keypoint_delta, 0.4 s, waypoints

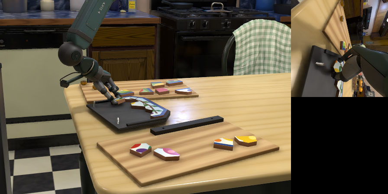R -92 417 1324, 60 79 -13, 21 0 98, 22, tips 15 21 124, 15 71 125, 7 45 63. Base. Camera 1198, 1 29 96, 100 -2 0

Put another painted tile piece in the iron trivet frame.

R500504500499500496501500505t499496500i500504500 B500500500
